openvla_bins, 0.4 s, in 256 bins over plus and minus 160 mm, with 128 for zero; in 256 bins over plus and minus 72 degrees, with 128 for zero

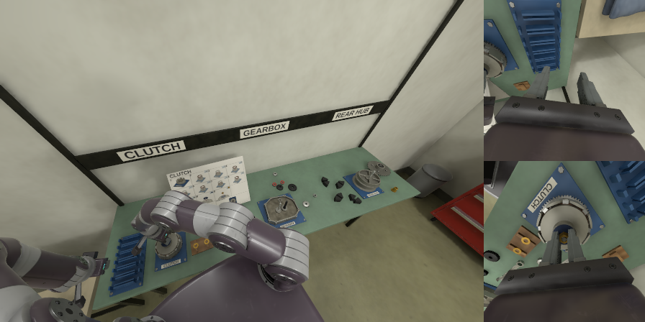R -365 378 766, 1 69 72, -97 -18 18, 17. L -540 388 598, -40 44 81, -92 -12 -38, 54. Base. Camera 906, 0 -70 -72

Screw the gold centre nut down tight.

127 128 128 128 131 131 0 128 128 128 128 128 128 147 128 128 128
